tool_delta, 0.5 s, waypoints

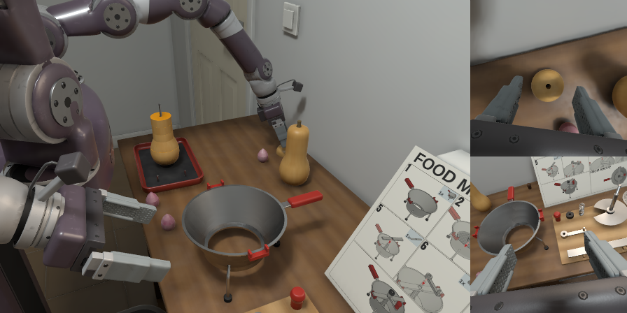R -113 341 342, 78 55 31, 34 5 -94, 94. L 150 515 954, 39 92 -1, -2 0 -100, 70. Base. Camera 574, 0 52 85, 100 0 0

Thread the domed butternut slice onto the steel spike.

R500500500500500500500 L495501543500500500500 B500500500
